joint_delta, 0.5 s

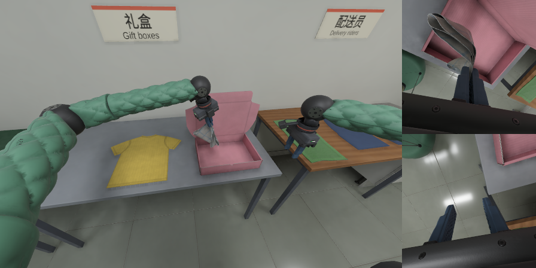R joints 120 84 -120 132 92 -88 -43, 529 -440 271, -1 0 -100, 100 0 -1, 45. L joints 85 25 -81 109 82 -82 109, 711 -102 309, 13 -25 -96, 43 -86 29, 3. Torso joints 728. Base. Camera 148 -12 699, 78 -6 -62, -8 -100 0

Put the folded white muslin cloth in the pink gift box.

R501500501501501498501500 L499434495416476535493497 T499 B500500500
